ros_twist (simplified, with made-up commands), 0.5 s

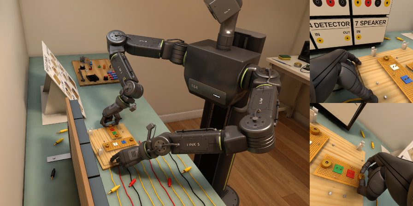R 461 -249 23, 0 0 -100, 81 -58 0, 3, tips 9 29 90, 16 52 91, 5 38 52, -8 35 48, -18 34 43. L 552 -56 25, -19 -62 -76, -95 30 -1, 57, tips 13 11 103, 13 -81 106, 5 -36 62, -9 -33 56, -18 -33 51. Base. Camera 1036 514 679, -65 -58 -48, -69 72 8

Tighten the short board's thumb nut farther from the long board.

right_twist: {linear: {x: -0.001, y: -0.001, z: 0.000}, angular: {x: 0.00, y: 0.00, z: 0.00}}
right_gripper: {position: 0.000}
right_thumb: {thumb_x: 0.000, thumb_y: 0.000, thumb_z: 0.000}
right_index: {index_x: 0.000, index_y: 0.000, index_z: 0.000}
right_middle: {middle_x: 0.000, middle_y: 0.000, middle_z: 0.000}
right_ring: {ring_x: 0.000, ring_y: 0.000, ring_z: 0.000}
right_little: {little_x: 0.000, little_y: 0.000, little_z: 0.000}
left_twist: {linear: {x: -0.001, y: -0.001, z: 0.000}, angular: {x: 0.00, y: 0.00, z: 0.00}}
left_gripper: {position: 0.054}
left_thumb: {thumb_x: 0.000, thumb_y: 0.000, thumb_z: 0.000}
left_index: {index_x: -0.002, index_y: -0.001, index_z: -0.001}
left_middle: {middle_x: 0.000, middle_y: 0.000, middle_z: 0.000}
left_ring: {ring_x: 0.000, ring_y: 0.000, ring_z: 0.000}
left_little: {little_x: 0.000, little_y: 0.000, little_z: 0.000}
cmd_vel: {linear: {x: 0.000, y: 0.000}, angular: {z: 0.000}}
